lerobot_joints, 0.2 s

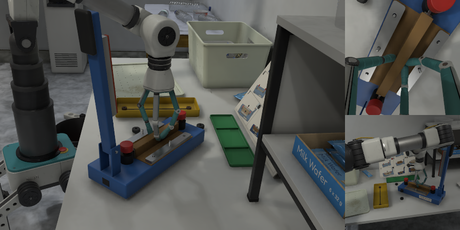R joints 73 114 -98 112 87 -61 65, 226 -684 776, 0 0 -100, 39 -92 0, 16, tips 0 -21 199, 7 9 197, -6 9 196. Torso joints 314. Base. Camera -184 -1440 1282, 46 76 -45, 87 -50 4
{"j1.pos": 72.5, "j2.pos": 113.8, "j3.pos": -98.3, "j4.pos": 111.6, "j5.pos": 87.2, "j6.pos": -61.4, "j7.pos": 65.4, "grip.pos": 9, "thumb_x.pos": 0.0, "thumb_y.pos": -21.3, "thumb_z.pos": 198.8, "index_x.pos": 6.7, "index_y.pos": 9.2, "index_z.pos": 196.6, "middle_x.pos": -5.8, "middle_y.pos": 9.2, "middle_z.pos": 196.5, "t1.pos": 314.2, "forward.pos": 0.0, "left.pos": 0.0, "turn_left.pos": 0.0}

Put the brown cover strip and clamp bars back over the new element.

{"j1.pos": 72.5, "j2.pos": 113.8, "j3.pos": -98.4, "j4.pos": 111.7, "j5.pos": 87.1, "j6.pos": -61.2, "j7.pos": 65.5, "grip.pos": 12, "thumb_x.pos": 0.0, "thumb_y.pos": -24.3, "thumb_z.pos": 198.9, "index_x.pos": 9.8, "index_y.pos": 10.4, "index_z.pos": 196.6, "middle_x.pos": -7.5, "middle_y.pos": 9.5, "middle_z.pos": 196.5, "t1.pos": 314.2, "forward.pos": -0.1, "left.pos": -0.1, "turn_left.pos": 0.0}
